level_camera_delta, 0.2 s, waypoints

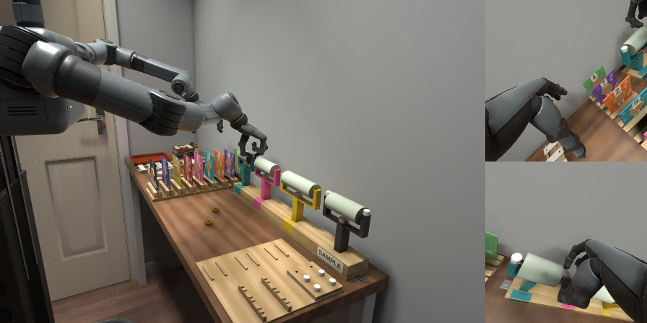R 46 314 1092, -1 100 1, 98 0 21, 10, tips 17 27 107, 25 63 109, 6 44 67, -13 41 60. L -150 268 1354, 0 100 0, -95 0 -30, 96, tips 17 13 122, 29 -106 123, 6 -107 125, -18 -107 121. Base. Camera 476, 0 29 96, 100 -2 0

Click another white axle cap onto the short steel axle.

R500500500500500500499t501501500i500501500m500500506r500499505 B500500500
